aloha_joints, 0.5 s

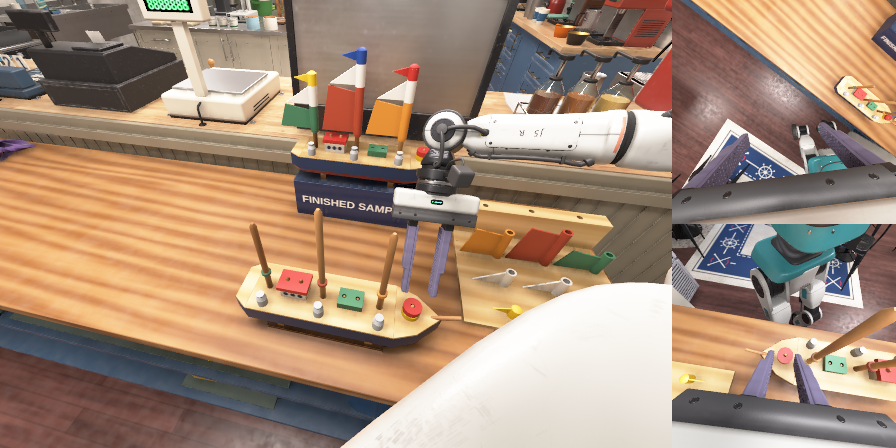R joints 100 78 -110 109 -60 90 70, 293 -313 129, -40 37 -84, 68 73 0, 36. L joints 151 30 -123 64 134 -116 28, 434 270 516, 0 0 -100, 0 -100 0, 128. Torso joints 362. Base. Head -32 44. Camera 139 -44 545, 61 -38 -69, -53 -85 0
[2.633, 0.528, -2.141, 1.110, 2.342, -2.018, 0.496, 1.00, 1.742, 1.368, -1.927, 1.901, -1.051, 1.563, 1.223, 0.28, 0.362, 0.000, 0.000, 0.000, -0.563, 0.768]

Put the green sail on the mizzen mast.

[2.633, 0.530, -2.141, 1.114, 2.342, -2.015, 0.498, 1.00, 1.827, 1.437, -1.956, 1.776, -1.214, 1.765, 0.820, 0.28, 0.363, 0.000, 0.000, 0.000, -0.560, 0.766]
